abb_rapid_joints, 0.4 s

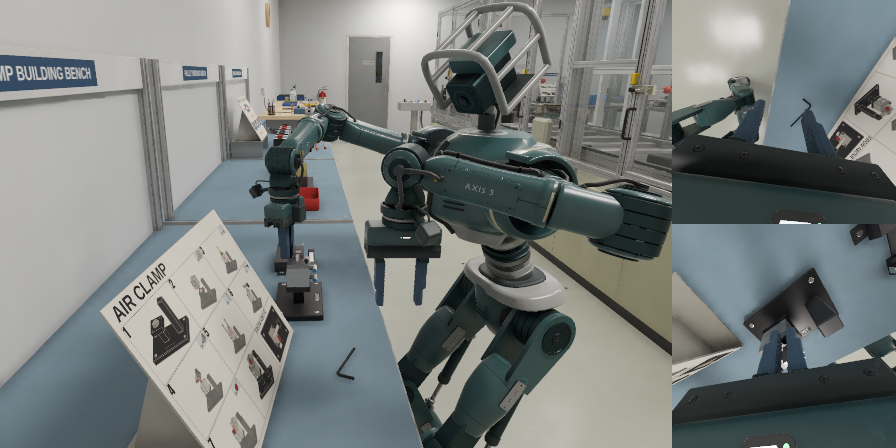R joints 110 11 -112 78 -65 78 96, 499 -19 129, -2 1 -100, -59 -81 0, 9. L joints 118 76 -104 114 101 -100 -64, 382 358 180, 1 0 -100, 98 -21 1, 50. Torso joints 336. Base. Camera 661 1001 517, -25 -92 -30, -97 26 0
T_ROB_R: MoveAbsJ [110.3,10.9,-111.7,77.9,-65.2,78.0,96.4], vmax, fine, tool0;
T_ROB_R: g_MoveTo 8.7;
T_ROB_L: MoveAbsJ [118.4,75.7,-103.7,113.6,101.5,-99.5,-64.3], vmax, fine, tool0;
T_ROB_L: g_MoveTo 49.9;
Set_torso [336.4];
Set_base [0.0,0.0,0.0];

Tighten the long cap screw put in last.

T_ROB_R: MoveAbsJ [110.1,10.7,-111.5,77.7,-65.7,78.4,93.3], vmax, fine, tool0;
T_ROB_R: g_MoveTo 23.7;
